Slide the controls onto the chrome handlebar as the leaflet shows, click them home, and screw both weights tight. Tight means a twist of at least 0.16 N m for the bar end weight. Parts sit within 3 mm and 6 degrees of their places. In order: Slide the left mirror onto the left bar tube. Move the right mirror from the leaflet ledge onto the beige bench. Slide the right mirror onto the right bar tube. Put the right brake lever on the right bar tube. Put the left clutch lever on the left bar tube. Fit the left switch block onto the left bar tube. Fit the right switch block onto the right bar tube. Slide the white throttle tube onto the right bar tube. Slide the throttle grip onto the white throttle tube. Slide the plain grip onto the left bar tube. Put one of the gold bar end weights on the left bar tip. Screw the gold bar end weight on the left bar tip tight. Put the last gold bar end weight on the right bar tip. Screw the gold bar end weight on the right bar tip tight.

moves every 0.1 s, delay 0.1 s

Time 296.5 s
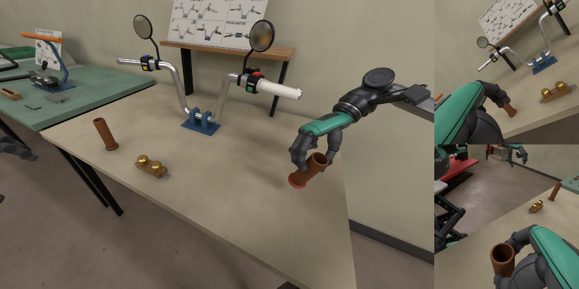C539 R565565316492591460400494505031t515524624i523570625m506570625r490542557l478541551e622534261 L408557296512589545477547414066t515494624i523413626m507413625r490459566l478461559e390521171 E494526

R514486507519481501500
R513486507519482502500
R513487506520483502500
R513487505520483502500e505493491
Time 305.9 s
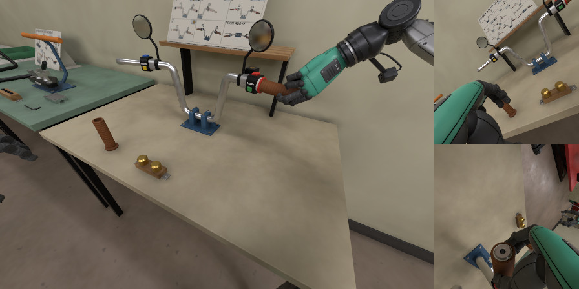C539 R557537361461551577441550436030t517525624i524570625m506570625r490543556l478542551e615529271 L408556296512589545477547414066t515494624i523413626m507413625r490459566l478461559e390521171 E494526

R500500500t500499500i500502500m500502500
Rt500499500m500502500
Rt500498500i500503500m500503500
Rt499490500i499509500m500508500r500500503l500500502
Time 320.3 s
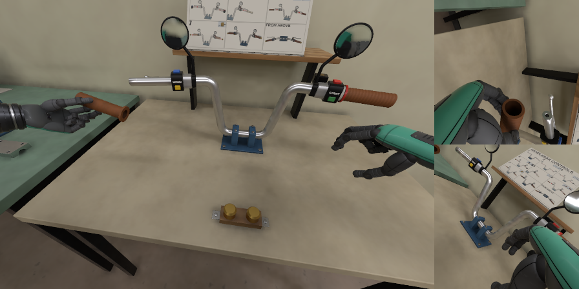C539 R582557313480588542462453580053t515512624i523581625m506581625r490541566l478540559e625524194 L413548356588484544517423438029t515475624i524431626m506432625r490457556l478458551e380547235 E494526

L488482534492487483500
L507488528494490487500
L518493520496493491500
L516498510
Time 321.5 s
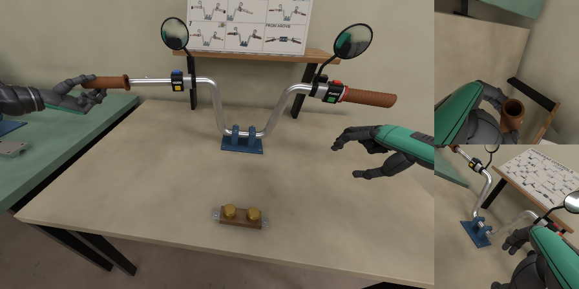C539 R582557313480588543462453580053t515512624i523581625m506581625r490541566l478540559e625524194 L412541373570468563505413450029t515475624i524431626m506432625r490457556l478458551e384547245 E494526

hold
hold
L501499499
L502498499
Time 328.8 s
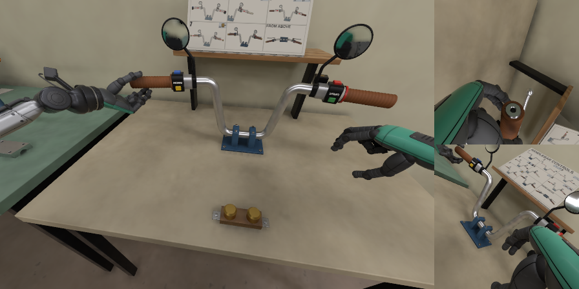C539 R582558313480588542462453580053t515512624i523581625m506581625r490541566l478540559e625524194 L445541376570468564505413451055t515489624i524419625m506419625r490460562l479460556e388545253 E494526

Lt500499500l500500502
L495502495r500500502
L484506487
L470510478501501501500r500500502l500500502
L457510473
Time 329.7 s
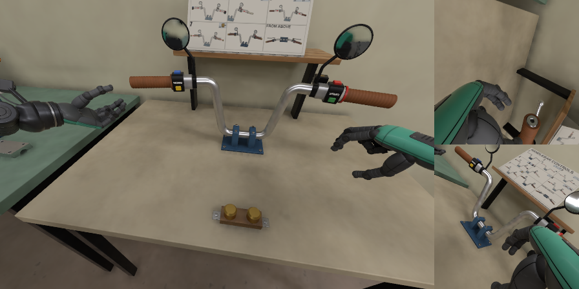C539 R582558313480588542462453580053t515512624i523581625m506581625r490541566l478540559e626524194 L426547360576472558508415449054t515488624i524419625m506419625r490460566l478461559e380546235 E494526

L523509452507519519500
L534509456508519519500
L539509461508519518500
L540509465508518517500
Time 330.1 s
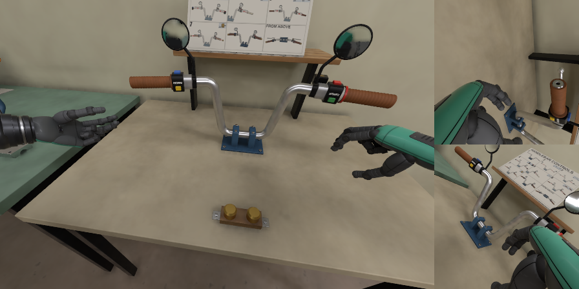C539 R582558313480588542462453580053t515512624i523581625m506581625r490541566l478540559e625524194 L433552340593490535516423438054t515488624i524419625m506419625r490460566l478461559e377541223 E494526

L536507472507515515500
L528505479505512513500
L518503487503508509500
hold
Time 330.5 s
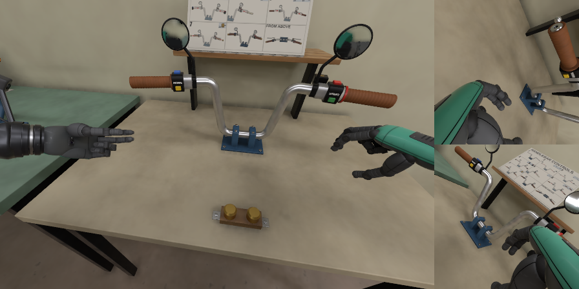C539 R582558313480588542462453580053t515512624i523581625m506581625r490541566l478540559e625524194 L448555327599509515517433427054t515488624i524419625m506419625r490460566l478461559e376539221 E494526

L502501499
L500500500
hold
R500496499e500496499 L500496499
R500489499501500500500e501487499 L500489499501500500500e501493499
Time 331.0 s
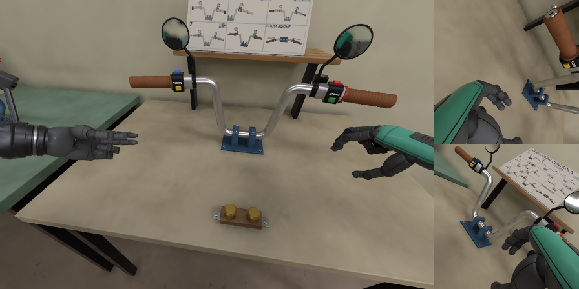C539 R582558313480588542462453580053t515512624i523581625m506581625r490541566l478540559e625524194 L450556326599512511517435426054t515488624i524419625m506419625r490460566l478461559e376539222 E494526

R500480499e503475499 L500479499e502488498
R500473498e504469500 L500473499e503487499
R501471498e504468500 L500470499e504488500
R500474500e504470501 L500474500e504489500
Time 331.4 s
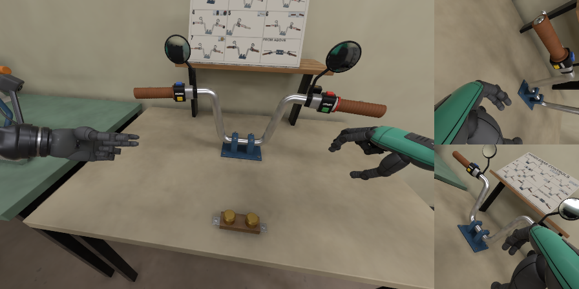C537 R582557316480588543462452579053t515512624i523581625m506581625r490541566l478540559e626523197 L449556329599512512516436425054t515488624i524419625m506419625r490460566l478461559e377542224 E494526

R500479501e504472502 L500479501e504489500
R500482501e504474502 L500482501e505490500
R500481500e504473502 L500481500e506491500
R500482500e504470503 L500483500e507492500
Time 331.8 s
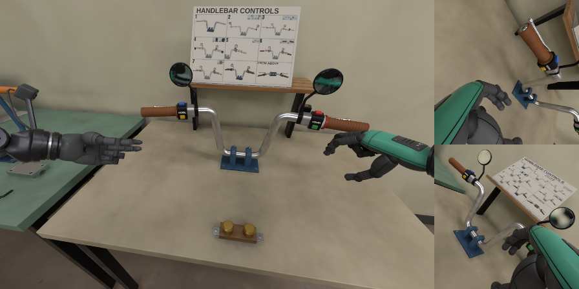C535 R581559321480588543462452579053t515512624i523581625m506581625r490541566l478540559e627523203 L449557334599512512516435425054t515488624i524419625m506419625r490460566l478461559e378549229 E494526

R500489500499500500500e503473504 L500490501499500500500e507497501
R500497501 L500498501e505503501
hold
hold
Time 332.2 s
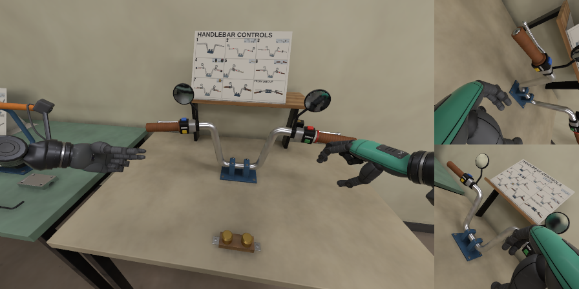C532 R581564326480588542462453580053t515512624i523581625m506581625r490541566l478540559e628522209 L448563338599512511516435426054t515488624i524419625m506419625r490460566l478461559e380558233 E494526

hold
R500499499
E500505
E500526
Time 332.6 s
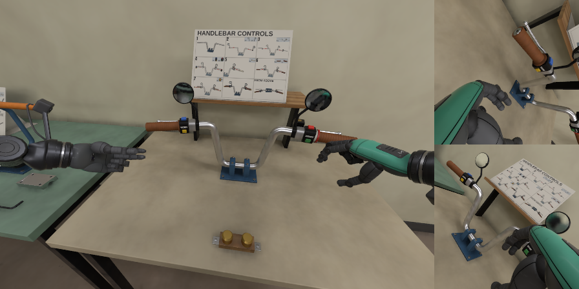C533 R581563325480588542462453580053t515512624i523581625m506581625r490541566l478540559e628522208 L448562338599512511516435426054t515488624i524419625m506419625r490460566l478461559e380557233 E494526

E500557
E500584
E500593
E500579
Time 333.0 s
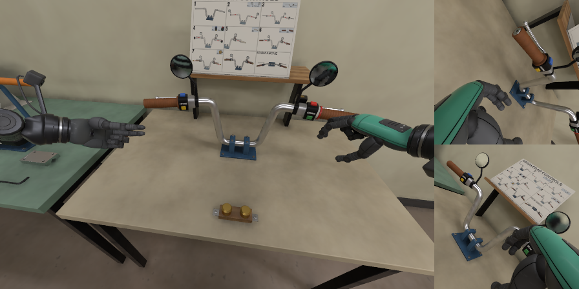C543 R581560328480588542462453580053t515512624i523581625m506581625r490541566l478540559e628518210 L448558340599512511516435426054t515488624i524419625m506419625r490460566l478461559e380553235 E494536

hold
hold
hold
hold
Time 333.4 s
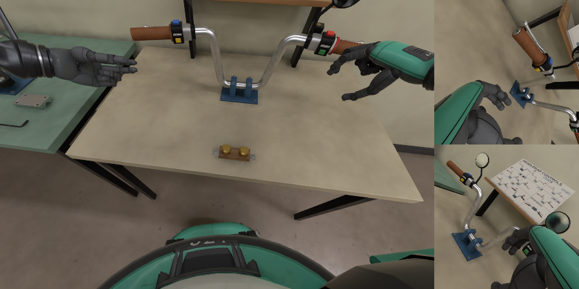C558 R581554332480588542462453580053t515512624i523581625m506581625r490541566l478540559e628513215 L448553344599512512517435426054t515488624i524419625m506419625r490460566l478461559e380548240 E494551

hold
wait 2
L509501495502503504500
L519504489504507509500
L530506484506512514500
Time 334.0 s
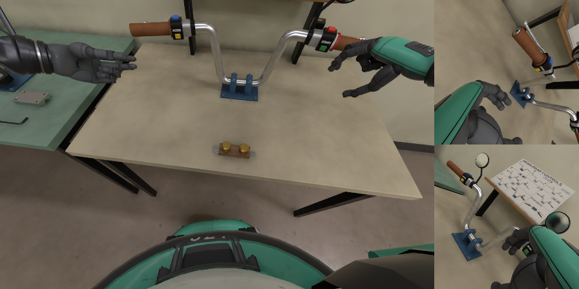C558 R581554332480588542462453580053t515512624i523581625m506581625r490541566l478540559e628513215 L449553344599513510517436425054t515488624i524419625m506419625r490460566l478461559e380548240 E494552

L536507482507514517500
L539507482508515519500
L539508484508515520500
L540509485508515521500
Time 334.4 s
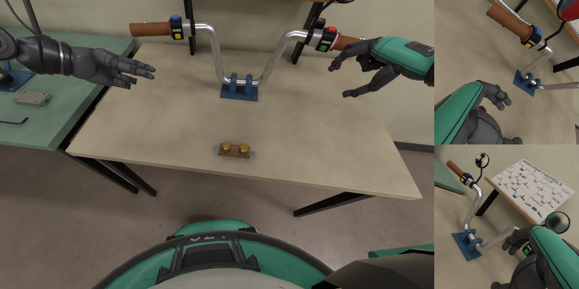C558 R581554332480588542462453580053t515512624i523581625m506581625r490541566l478540559e628513215 L463557336594535495515447417054t515488624i524419625m506419625r490460566l478461559e382549245 E494552

L540509487508515521500
L540510489508514521500
L541510491507514522500
L542511491507514522500
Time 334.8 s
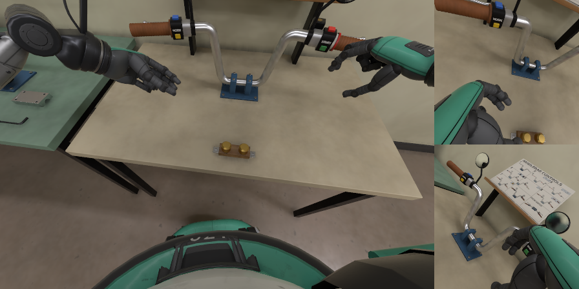C558 R581554332480588542462453580053t515512624i523581625m506581625r490541566l478540559e628513215 L481562330574565481510462408054t515488624i524419625m506419625r490460566l478461559e391552262 E494552

L543512493507513523500
L544515494506512523500
L544516495505512523500
L543521495505513523500
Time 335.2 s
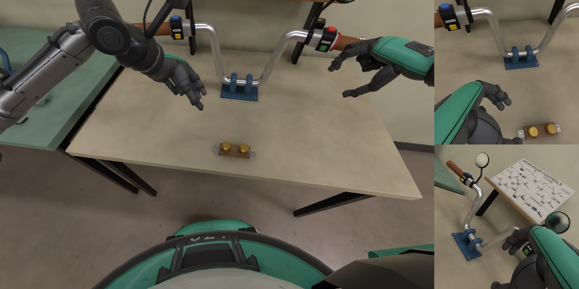C558 R581554332480588542462453580053t515512624i523581625m506581625r490541566l478540559e628513215 L495568327549584477503471404054t515488624i524419625m506419625r490460566l478461559e403551275 E494552

L540527494505513523500e546490532
L533536493505512522500e541493523
L524542493504511519500
L514540493503509514500
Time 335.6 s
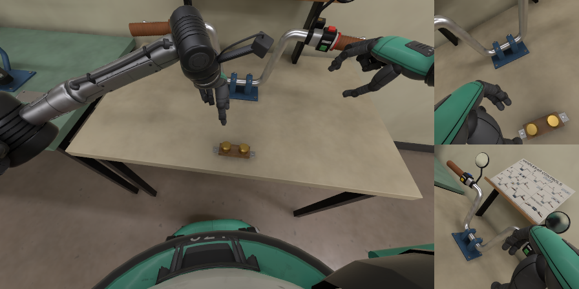C558 R581554332480588542462453580053t515512624i523581625m506581625r490541566l478540559e628513215 L510580325514596477494477403054t515488624i524419625m506419625r490460566l478461559e421548289 E494552

L505532494502507509500
L500518496
L499507498501501501500
hold
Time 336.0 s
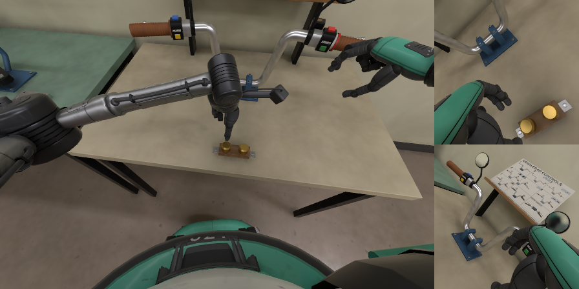C558 R581554333480588542462453580053t515512624i523581625m506581625r490541566l478540559e628513215 L513593323497598479487479403054t515488624i524419625m506419625r490460566l478461559e428550290 E494552

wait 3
L500499500
hold
hold
L499512498
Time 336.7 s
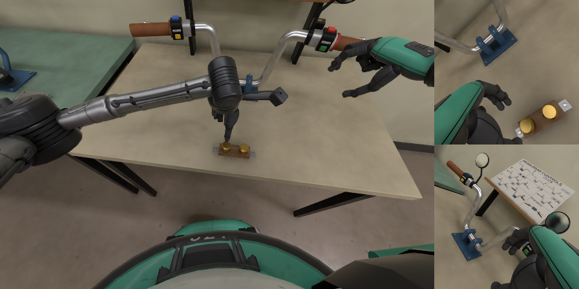C558 R581554333480588542462453580053t515512624i523581625m506581625r490541566l478540559e628513215 L513593323497598480487479403054t515488624i524419625m506419625r490460566l478461559e427551290 E494552

L499525495
L499535494
L499536494500500501500e498512494
L499531495e499509496
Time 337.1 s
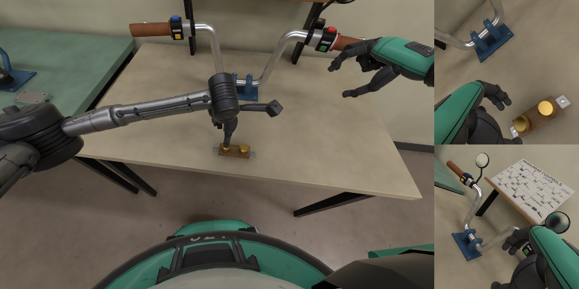C558 R581554333480588542462453580053t515512624i523581625m506581625r490541566l478540559e628513215 L513604321497598479487479403054t515488624i524419625m506419625r490460566l478461559e427556288 E494552

L499523496
L499513498
L500505499
hold
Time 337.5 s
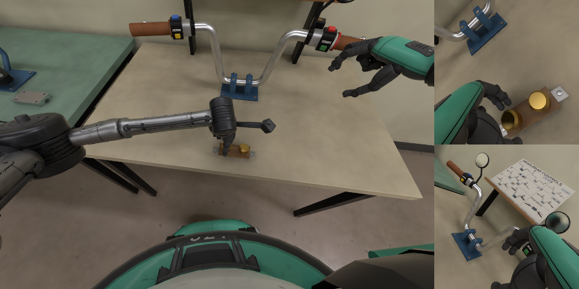C558 R581554332480588542462453580053t515512624i523581625m506581625r490541566l478540559e628513215 L512612319496598479487479403054t515488624i524419625m506419625r490460566l478461559e427557287 E494552

hold
Lt500497500i500503500m500503500
Lt500495500i500505500m500505500
Li500505500
Lt500496500i500505500m500505500
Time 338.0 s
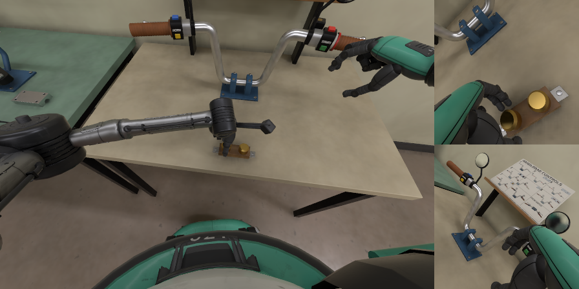C558 R581554332480588542462453580053t515512624i523581625m506581625r490541566l478540559e628513215 L512612319496598479487479403049t515485624i524421626m506422625r490460566l478461559e427558287 E494552

Lt500496500i500505500m500505500
Lt499496500i500505500m500505500
Lt499496500i500506500m500505500
Lt500496500i500506500m500505500
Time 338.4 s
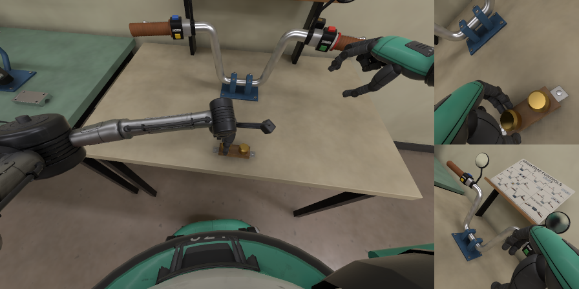C558 R581554332480588542462453580053t515512624i523581625m506581625r490541566l478540559e628513215 L512612319496598479487479403038t515480624i524428626m506428625r490460566l478461559e427558287 E494552

Lt500496500i500503500m500505500
Lt500496500i499500500m500505500
Lt500495499i499505499m500502499
Lt502482495i499511497m500508497r500500498l501500498
Lt502476493i499515496m500511495r500500497
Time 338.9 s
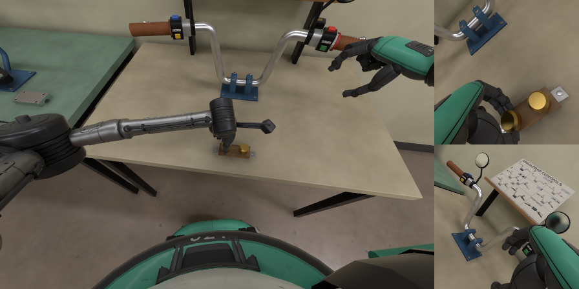C558 R581554332480588542462453580053t515512624i523581625m506581625r490541566l478540559e628513215 L512612319497598480487479403030t515477625i524431626m506432626r490460566l478461559e427558287 E494552

Ll501500497
Lt502477493i498514496m500512495r500500497
Lt502476493i497514496m500513495r500500497l500500498
Li497515496r500500497l500500498
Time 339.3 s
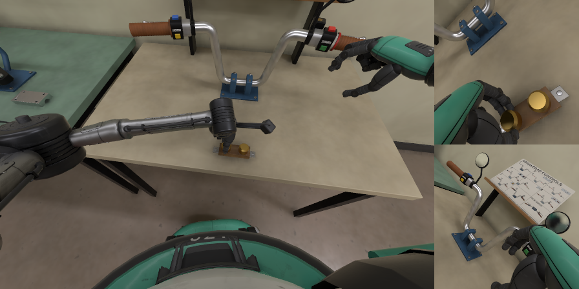C558 R581554332480588542462453580053t515512624i523581625m506581625r490541566l478540559e628513215 L512612319497598480487479403028t515475624i525432625m506433625r491460563l479461556e427558287 E494552

hold
Lr500500497l500499498
L500497499t503474492l500499498
L500486499m499514495r499499497l500499498
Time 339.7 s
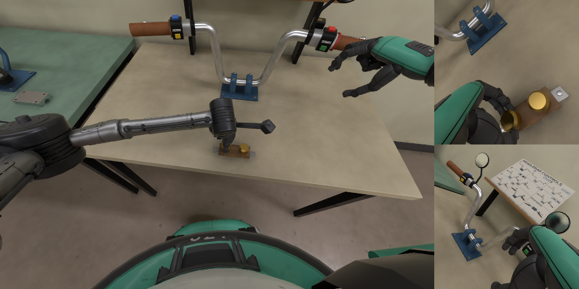C558 R581554332480588542462453580053t515512624i523581625m506581625r490541566l478540559e628513215 L512612319496598480487479403028t515475624i524432626m506433625r491460559l479460554e427558287 E494552

L499471499500500499500t503472491i498517495m499515494l500499498
L495455499501498495500t504470489i497519494m499517493
L488446499504496490500t504469488m500516493r500499499l500499499e476484497
L477448504507495484500t504468488r500498499
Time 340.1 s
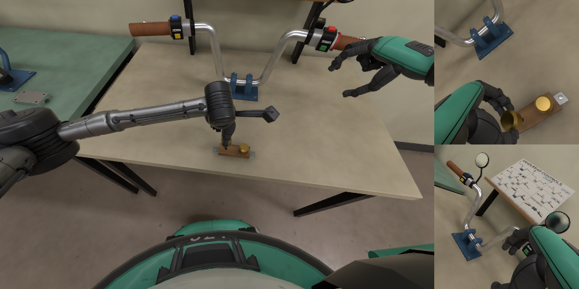C558 R581554332480588542462453580053t515512624i523581625m506581625r490541566l478540559e628513215 L511599319502598481488481402027t515474624i524432626m505434625r490459557l478459552e425555287 E494552

L468458510509495479500
L461472516511495477500
L459482518512496477500
L459489519512498477500
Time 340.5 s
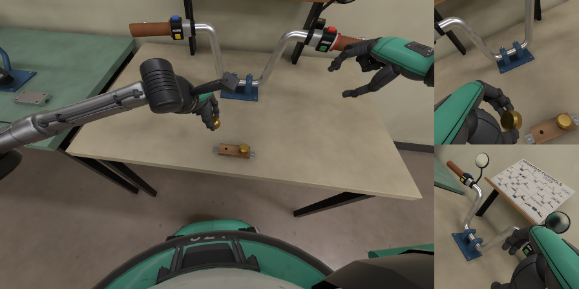C558 R581554333480588542462453580053t515512624i523581625m506581625r490541566l478540559e628513215 L499584324531595496492498400027t515474624i524432626m505433625r490458556l478458551e405552277 E494552

L460493520512499477500e456494445
L461496519513499477500e464491447
L463498518513500476500e473491453
L464499516512501476500
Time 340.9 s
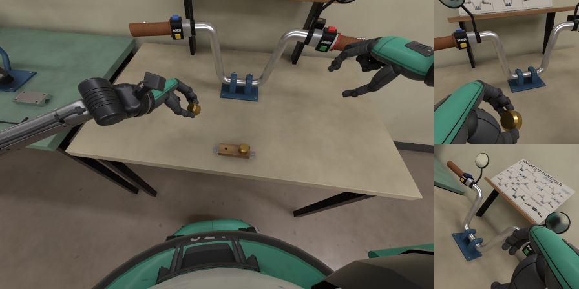C558 R581554332480588542462453580053t515512624i523581625m506581625r490541566l478540559e628513215 L484580333559580512496518402027t515474624i524432626m505433625r490458556l478458551e387550255 E494552

L465499515512502476500
L465497513512503476500
L465495512512503476500
L462491512511503477500t502469488r500499499
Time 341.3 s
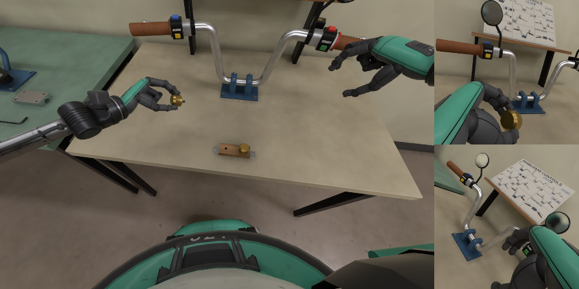C558 R581554332480588542462453580053t515512624i523581625m506581625r490541566l478540559e628513215 L471579339582553521502534406027t515474624i524432626m505433625r490458556l478458551e381547242 E494552

L461488511509504478500
L465485508507505483500
L473486505505504488500
L485491503503502493500
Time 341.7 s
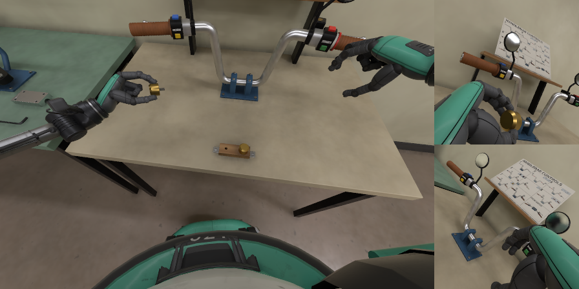C558 R581554332480588542462453580053t515512624i523581625m506581625r490541566l478540559e628513215 L456573343594526520507544410026t514474624i524433626m505433625r490457556l478458551e379543241 E494552

L495496501
hold
hold
hold
B504505497
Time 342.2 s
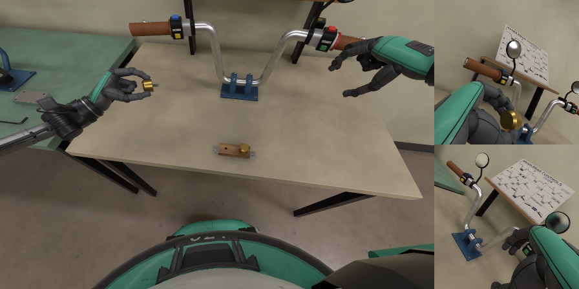C558 R581554332480588542462453580053t515512624i523581625m506581625r490541566l478540559e628513215 L453572343595522520508545411026t514474624i524433626m505433625r490457556l478458551e379543242 E494552

B512515493
B521526488
B529535484
B536542480
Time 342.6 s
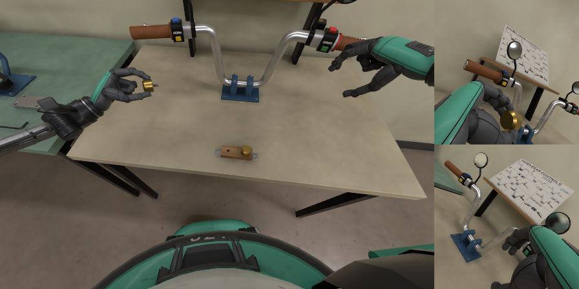C558 R580554333479588543462453580053t515512624i523581625m506581625r490541566l478540559e626513216 L453571343595523520508545411026t514474624i524433626m505433625r490457556l478458551e378543243 E494552

B540547478
Lt505469488m500517492 B542549476
B541548476
B539546478
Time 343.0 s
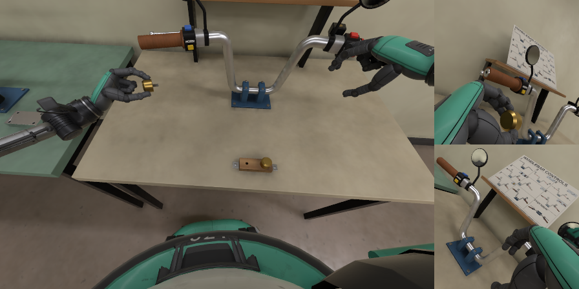C558 R581554332480588542462453580053t515512624i523581625m506581625r490541566l478540559e628513215 L453572343595522520508545411026t514474624i524433626m505433625r490457556l478458551e379543242 E494552

B535541481
B529534484
B520525488
B511514493
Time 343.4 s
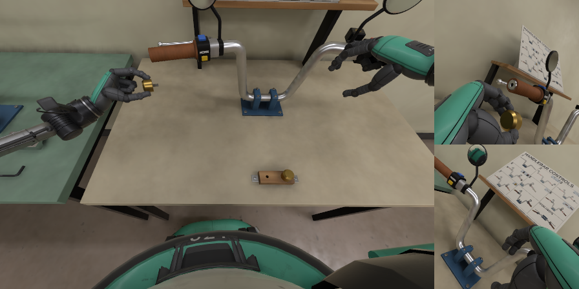C559 R581554332480589542462453580053t515512624i523581625m506581625r490541566l478540559e629513215 L454572343596522520508545411026t515474624i524432626m505433625r490457556l478458551e381543241 E494552

hold
hold
hold
L499500500
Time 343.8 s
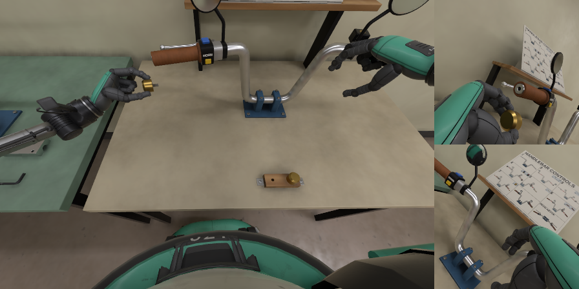C558 R581554332480588542462453580053t515512624i523581625m506581625r490541566l478540559e628513215 L453571343595522520508545411026t515474624i524433626m505433625r490457556l478458551e379543242 E494552

hold
hold
hold
hold
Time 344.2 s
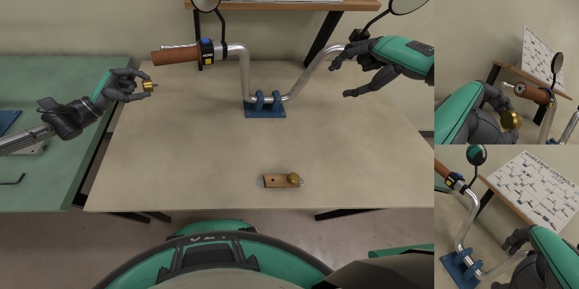C558 R581554332480588542462453580053t515512624i523581625m506581625r490541566l478540559e628513215 L453572343595522520508545411026t515474624i524433626m505433625r490457556l478458551e380543242 E494552

E504492
E515470
E528445
E535431
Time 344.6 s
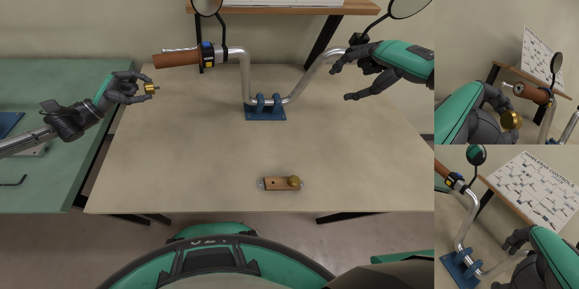C557 R582554331481588543463453580053t515512624i523581625m506581625r490541566l478540559e628513213 L455572343596522518507545411026t515474624i524433626m505433625r490457556l478458551e380544243 E495550

E530440
hold
hold
hold
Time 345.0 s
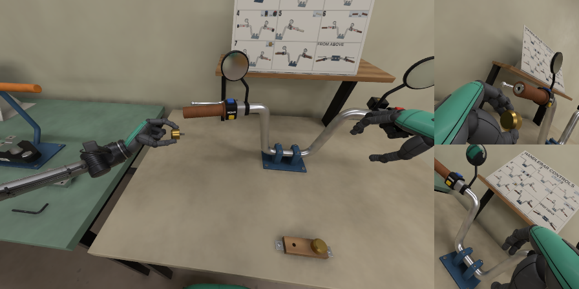C542 R594559316486588545473453584053t515512624i523581625m506581625r490541566l478540559e624518193 L470577344597522506496545411026t515474624i524433626m505433625r490457556l478458551e382549254 E502536

hold
hold
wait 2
L489493503501502497500
L479485508501503494500
